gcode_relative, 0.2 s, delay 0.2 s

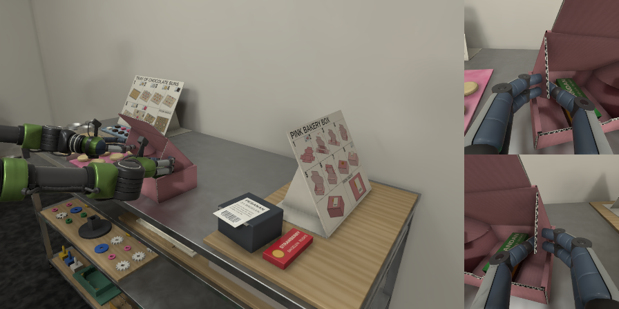R 596 -74 119, 92 34 -20, 35 -94 -1, 0, tips 0 -8 143, 12 7 145, -12 7 143. L 570 127 119, 97 -9 -20, -9 -100 1, 0, tips 0 9 143, 12 -7 145, -12 -6 143. Base. Camera 190 -832 463, 62 70 -35, 76 -65 2

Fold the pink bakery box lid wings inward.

T1 G91 G1 X0.0 Y-0.4 Z-0.3
